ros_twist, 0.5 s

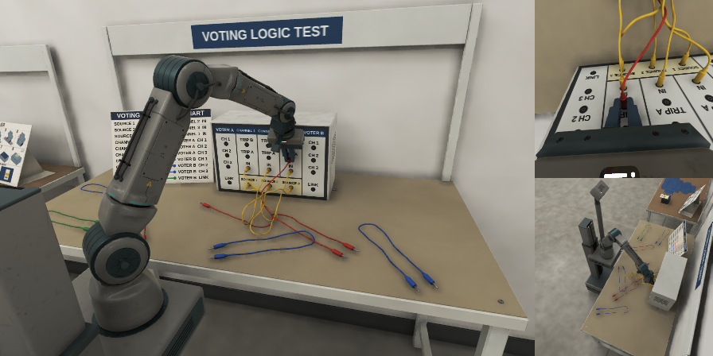R 647 -239 160, 50 1 -86, 0 100 1, 10. Base. Camera -413 -493 544, 88 28 -39, 29 -96 -4

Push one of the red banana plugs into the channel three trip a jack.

twist: {linear: {x: -0.005, y: 0.001, z: -0.001}, angular: {x: 0.01, y: 0.00, z: -0.01}}
gripper: {position: 0.027}
cmd_vel: {linear: {x: 0.001, y: 0.000}, angular: {z: 0.002}}
